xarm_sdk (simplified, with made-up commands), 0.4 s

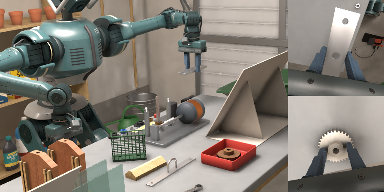R 398 -398 32, 1 0 -100, -6 -100 0, 43. L 409 323 171, -1 0 -100, -100 1 1, 40. Base. Camera 1487 -1333 625, -61 75 -27, 78 62 -6
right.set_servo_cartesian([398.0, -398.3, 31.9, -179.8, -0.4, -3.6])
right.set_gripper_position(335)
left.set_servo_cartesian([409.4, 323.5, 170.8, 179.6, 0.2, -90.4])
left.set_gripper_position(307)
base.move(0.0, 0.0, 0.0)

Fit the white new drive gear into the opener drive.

right.set_servo_cartesian([398.0, -398.3, 31.5, -179.8, -0.5, -3.6])
right.set_gripper_position(26)
left.set_servo_cartesian([409.2, 323.2, 171.2, 179.6, 0.2, -90.4])
left.set_gripper_position(230)
base.move(0.3, -0.1, 0.0)
